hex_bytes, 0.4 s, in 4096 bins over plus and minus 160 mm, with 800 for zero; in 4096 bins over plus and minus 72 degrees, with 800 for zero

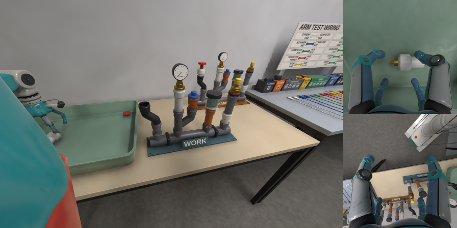R 352 -53 144, 0 100 0, -73 0 68, 126, tips 0 -73 123, 72 0 123, 0 72 123, -72 0 123. L -545 333 400, 0 100 -2, 84 -1 -55, 82, tips 0 48 123, 48 0 123, 0 -48 123, -47 0 123. Base. Head 43 33. Camera 406, 0 55 84, 100 0 0

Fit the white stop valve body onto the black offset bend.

8008008008008008000008008008008008008008008008008008008007D07CE9D07FE7FD814599800800800800800800800800800800800800800800800800800
